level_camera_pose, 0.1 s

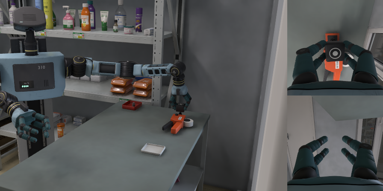R -352 442 989, 76 34 -56, 59 0 80, 33, tips 18 -25 131, 19 25 131, -19 25 131, -19 -25 131. L 218 531 1587, 15 97 17, 95 -9 -31, 38, tips 19 26 130, 19 -28 131, -19 -28 131, -19 26 130. Base. Camera 1436, 1 29 96, 100 -2 0
R412611497576534444559500580033t500500500i500500500m500500500r500500500 L555633647515597517595491469038t500500500i500500500m500500500r500500500 B500500500

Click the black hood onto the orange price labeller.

R412610497576534444559500580033t500499500 L555633649515597517595491469024t500472488i500547473m500546474r500457476
